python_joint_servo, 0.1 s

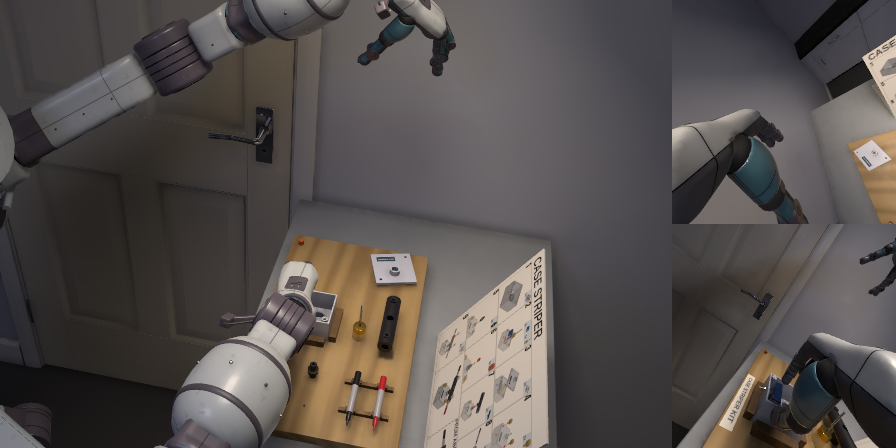R joints 128 54 -94 112 111 -27 -22, 727 -29 90, 16 40 -90, 34 84 43, 25, tips 21 25 153, 23 86 154, 9 55 86. L joints 150 11 -67 37 53 -105 9, 939 194 477, -16 34 -93, -99 -4 15, 119, tips 21 14 152, 30 -130 154, 6 -130 154. Torso joints 290. Base. Camera 548 -1090 1157, 17 76 -63, 98 -17 6
right.servo_j([2.239, 0.939, -1.641, 1.952, 1.929, -0.471, -0.390])
right.gripper.move(0.025)
right.move_thumb(0.021, 0.025, 0.153)
right.move_index(0.023, 0.086, 0.154)
right.move_middle(0.009, 0.055, 0.086)
left.servo_j([2.617, 0.199, -1.165, 0.642, 0.922, -1.836, 0.155])
left.gripper.move(0.119)
left.move_thumb(0.021, 0.014, 0.152)
left.move_index(0.030, -0.130, 0.154)
left.move_middle(0.006, -0.130, 0.154)
torso.move(0.290)
base.move(0.000, 0.000, 0.000)

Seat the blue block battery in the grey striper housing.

right.servo_j([2.245, 0.936, -1.645, 1.952, 1.920, -0.475, -0.381])
right.gripper.move(0.041)
right.move_thumb(0.022, 0.016, 0.153)
right.move_index(0.022, 0.101, 0.154)
right.move_middle(0.009, 0.055, 0.091)
left.move_thumb(0.021, 0.013, 0.152)
